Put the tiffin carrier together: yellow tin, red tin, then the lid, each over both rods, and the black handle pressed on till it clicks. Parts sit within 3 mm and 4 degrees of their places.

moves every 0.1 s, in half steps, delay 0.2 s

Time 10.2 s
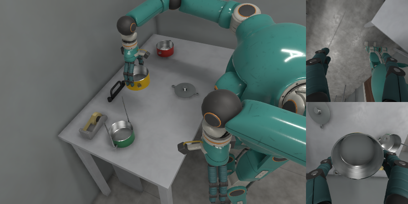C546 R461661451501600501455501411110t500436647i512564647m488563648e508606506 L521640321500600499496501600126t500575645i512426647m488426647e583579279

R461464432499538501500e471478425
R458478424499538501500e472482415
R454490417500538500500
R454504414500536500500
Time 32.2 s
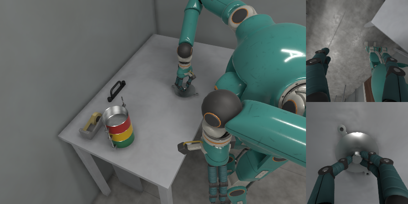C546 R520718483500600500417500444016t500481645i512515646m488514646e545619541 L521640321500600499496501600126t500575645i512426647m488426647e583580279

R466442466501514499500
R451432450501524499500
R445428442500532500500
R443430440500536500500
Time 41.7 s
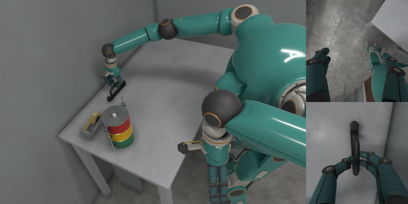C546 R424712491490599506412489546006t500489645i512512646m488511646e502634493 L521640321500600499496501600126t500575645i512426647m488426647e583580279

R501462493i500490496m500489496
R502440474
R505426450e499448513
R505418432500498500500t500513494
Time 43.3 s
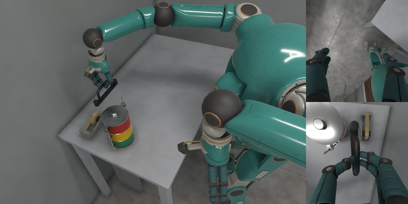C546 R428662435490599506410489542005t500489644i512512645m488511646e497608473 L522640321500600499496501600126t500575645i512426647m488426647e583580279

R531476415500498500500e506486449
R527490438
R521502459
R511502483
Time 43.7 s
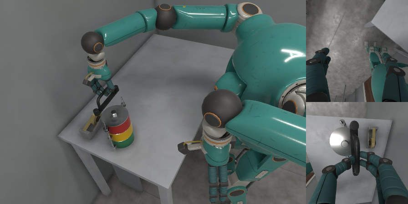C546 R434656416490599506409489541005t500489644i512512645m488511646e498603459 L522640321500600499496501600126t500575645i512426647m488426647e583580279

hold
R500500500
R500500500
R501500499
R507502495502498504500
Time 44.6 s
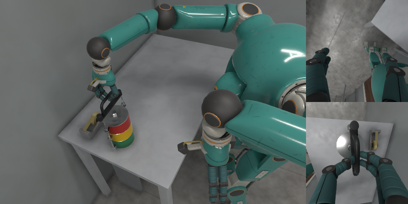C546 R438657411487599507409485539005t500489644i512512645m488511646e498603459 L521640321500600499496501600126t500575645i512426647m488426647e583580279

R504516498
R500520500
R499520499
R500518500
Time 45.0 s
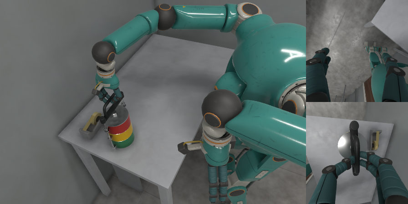C546 R439660410485598509409483538005t500489644i512512645m488511646e498604460 L521640321500600499496501600126t500575645i512426647m488426647e583580279

R500516500m500488495
hold
R500502500
hold
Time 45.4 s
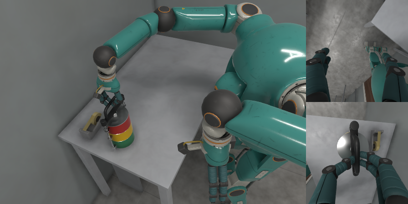C546 R439663410485598509409483538005t500489644i512512645m488511646e497606461 L521640321500600499496501600126t500575645i512426647m488426647e583580279

hold
R500502500t500506498i500495499m500494498
Rt500499500i500499500m500499500
R500504500t500498500i500501500m500501500
R500506500t500497500i500503500m500503500
R500516500497502497500t500496500i500505500m500504500
R503526500494504495500t500496500i500504500m500505500
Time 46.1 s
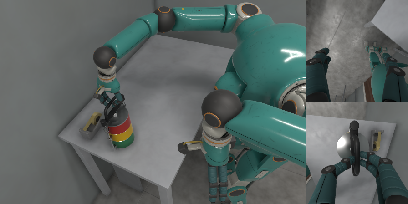C546 R439664410485598509409483538007t500488644i512512646m488511646e497606461 L521640321500600499496501600126t500575645i512426647m488426647e583580279

R513530495495504493500t500496500m500505500
R518526492495504493500t500497501i500502501
R515524492
R507524498t500498501
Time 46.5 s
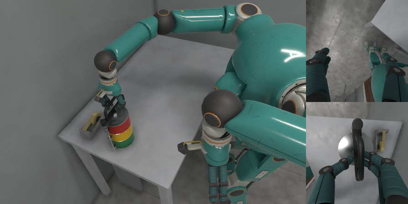C546 R441669409489599506410488541017t500483645i512517646m488517646e497609461 L521640321500600499496501600126t500575645i512426647m488426647e583580279

R503522500e499504501
R501526499
R500526500m500501501
R503526500
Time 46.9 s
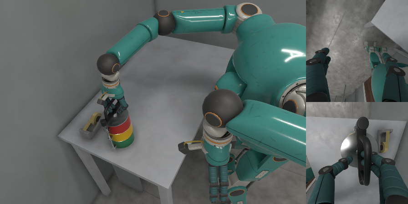C546 R442672408489599505410488542019t500481646i512517646m488517645e497611462 L522640321500600499496501600126t500575645i512426647m488426647e583580279

hold
Ri500501502m500502503
R501520499
R501508499i500502503
R500492500
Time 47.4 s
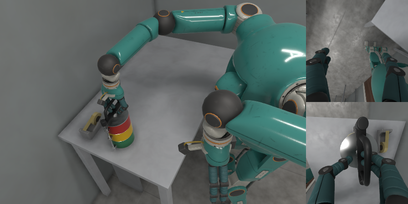C546 R442672408488599505410487542019t500481646i512517645m488517645e497611462 L522640321501600499496501600126t500575645i512426647m488426647e583580279

R489478506
R476464511
R482458508i500499499m500499499
R493464505
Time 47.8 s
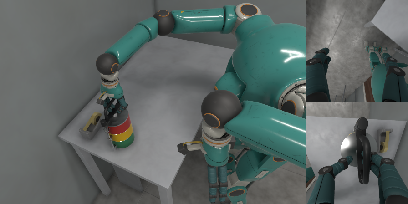C546 R441670409490599506410489542021t500481646i512519648m488519648e497610462 L521640321501600499496501600126t500575645i512426647m488426647e582580278

R499480501
hold
hold
Rt500505500i500495500m500495500
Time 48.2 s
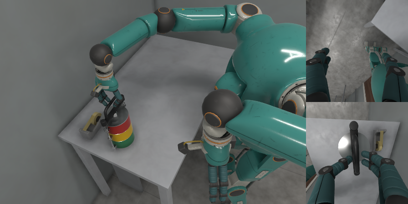C546 R439663410490599505410489542020t500481646i512518647m488518647e497607460 L522640321500600499496501600126t500575645i512426647m488426647e583580278

Ri500494500m500494500
Rt500506500i500494500m500494500
Rt500503499i500497499m500497499
Rt500506498i500495498m500496498
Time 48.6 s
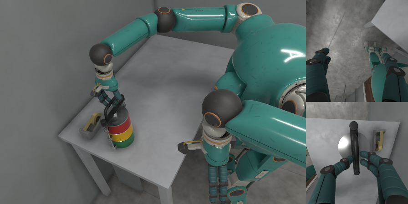C546 R439663410490599505410489542012t500485646i512514647m488514647e497607460 L522640321500600499496501600126t500575645i512426647m488426647e583580279

Rm500496498
Rt500506498
R500498500t500505498
R500496500
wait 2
Rt500503499i500498499m500498499
R500498500t500501500i500499500m500499500
Rt500499500i500502500m500502500
Rt500497500i500503500m500503500
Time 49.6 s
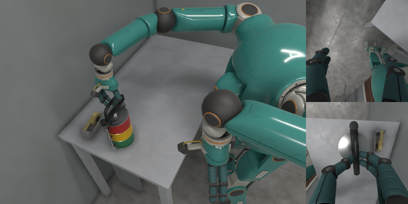C546 R439663410490599505410489542008t500487646i512512647m488512646e497607460 L521640321500600499496501600126t500575645i512426647m488426647e583580279

Rt500496500i500504500m500504500
R500498500t500492499i500508500m500508500
R500484500t500485500i500515500m500516500
R503468500t500479500i500522500m500522500
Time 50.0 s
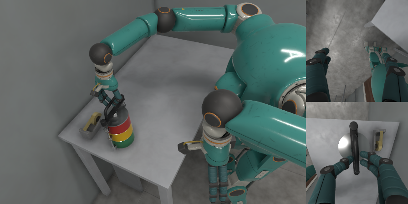C546 R439662410490599505410489542016t500483646i512515647m488515646e497606460 L522640321500600499496501600126t500575645i512426647m488426647e583580279

R510456501t500475500i500526500m500526500
R524452503t500481500i500520500m500520500
R554456503e506464544
R584468503e507466563
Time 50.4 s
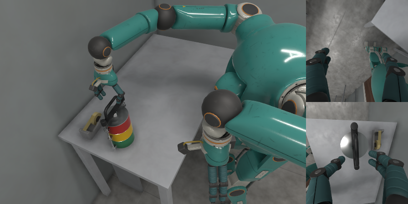C546 R441653410490599505410489542071t500455646i512543647m488543647e498602461 L521640321500600499496501600126t500575645i512426647m488426647e583580279

R598476505e509474565
R598484505e508482556
R578486503
R554496503
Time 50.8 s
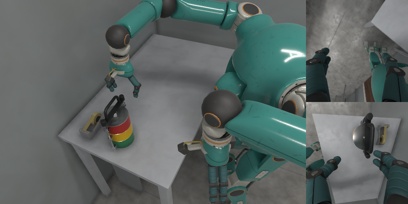C546 R458648411489599505410488542079t500451646i512547647m488548647e499597472 L522640321500600499496501600126t500575645i512426647m488426647e583580279

R527496500
hold
hold
hold
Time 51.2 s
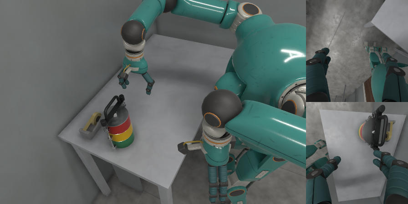C546 R468646411490599505410489542079t500451646i512547647m488548647e500595478 L521640321500600499496501600126t500575645i512426647m488426647e583580278

hold
hold
hold
hold
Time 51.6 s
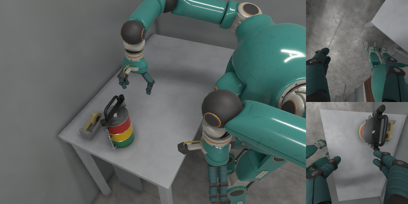C546 R468646411490599505410489542079t500451646i512547647m488548647e500595478 L521640321500600499496501600126t500575645i512426647m488426647e583580278

hold
hold
hold
hold
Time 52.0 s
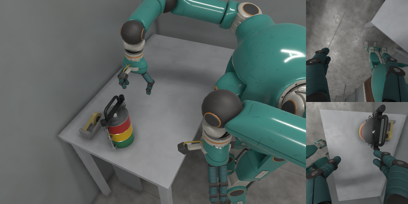C546 R468646411490599505410489542079t500451646i512547647m488548647e500595478 L521640321500600499496501600126t500575645i512426647m488426647e583580278

done
